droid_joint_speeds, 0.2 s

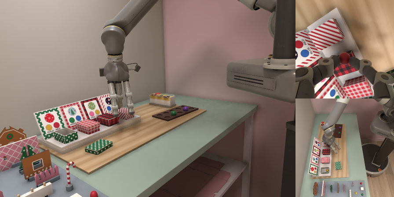R joints -32 46 28 94 -56 53 -111, 464 470 127, 18 0 -98, -98 0 -18, 17, tips 0 -22 176, 30 108 169, 0 19 178, -30 108 169. Torso joints 793. Base. Camera -497 637 371, 93 -29 -24, -31 -95 -5

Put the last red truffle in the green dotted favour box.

[-0.31, 0.19, 0.09, -0.41, -0.09, 0.23, -0.34, 0.99, 0.000, 0.000, 0.000, 0.000, 0.000, 0.000, 0.000, 0.000, 0.000, 0.000, 0.000, 0.000, 0.000, 0.000, 0.000, 0.00]
